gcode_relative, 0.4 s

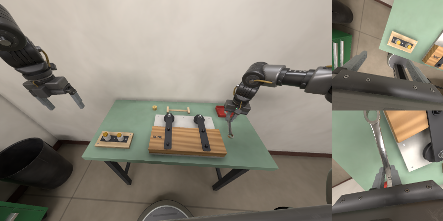R 537 -412 959, 0 0 -100, 37 93 0, 18. L 504 383 1145, 0 0 -100, 0 -100 0, 110. Base. Camera 132 -6 1454, 71 -5 -70, -7 -100 0

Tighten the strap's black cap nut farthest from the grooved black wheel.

T1 G91 G1 X-27.1 Y-28.9 Z0.6 A0.2 B-0.3 C-48.4 S7.6
